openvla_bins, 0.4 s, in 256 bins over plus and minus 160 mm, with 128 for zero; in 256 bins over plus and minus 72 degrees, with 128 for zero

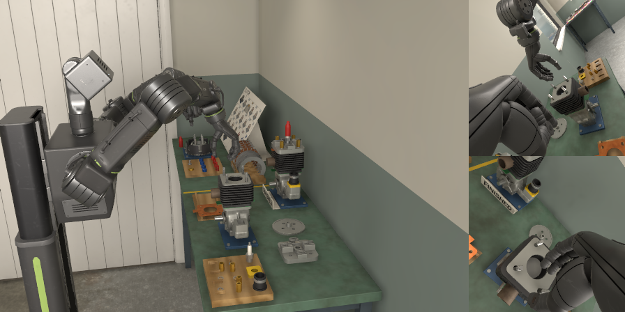R -38 -5 1509, -25 94 24, 94 18 28, 34, tips 13 16 104, 18 63 105, 4 62 105, -11 63 102, -23 64 92. L -149 -115 1695, 20 98 7, -51 4 86, 0, tips 18 -37 67, 14 -40 105, 5 -37 62, -9 -34 56, -19 -32 50. Base. Camera 776, -2 -94 -34

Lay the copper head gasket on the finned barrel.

134 130 129 128 128 129 108 128 128 128 128 128 128 128 128 128 128 128 128 128 128 128 134 130 129 128 128 129 0 128 128 128 128 128 128 128 128 128 128 128 128 128 128 128 130 128 128
